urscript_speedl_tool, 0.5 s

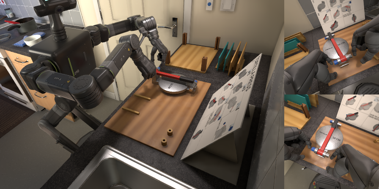R -26 560 859, -14 86 49, 79 39 -47, 15, tips 15 26 124, 15 68 125, 7 43 73, -10 40 66, -22 39 60. L 29 563 951, -27 93 -23, -85 -12 51, 16, tips 15 -25 125, 15 -69 126, 7 -43 74, -10 -40 66, -22 -39 59. Base. Camera 657, -6 63 77, 100 9 0

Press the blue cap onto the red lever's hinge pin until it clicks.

speedl(in_tool([0.006, 0.003, 0.001, -0.01, -0.02, 0.01]), a=5) # right
rq_move(214) # right
set_thumb([0.000, 0.000, 0.000]) # right
set_index([0.000, 0.000, 0.000]) # right
set_middle([0.000, 0.000, 0.000]) # right
set_ring([0.000, 0.000, 0.000]) # right
set_little([0.000, 0.000, 0.000]) # right
speedl(in_tool([0.004, 0.002, 0.002, 0.00, 0.00, 0.00]), a=5) # left
rq_move(213) # left
set_thumb([0.000, 0.000, 0.000]) # left
set_index([0.000, 0.000, 0.000]) # left
set_middle([0.000, 0.000, 0.000]) # left
set_ring([0.000, 0.000, 0.000]) # left
set_little([0.000, 0.000, 0.000]) # left
set_base([0.000, 0.000, 0.000])
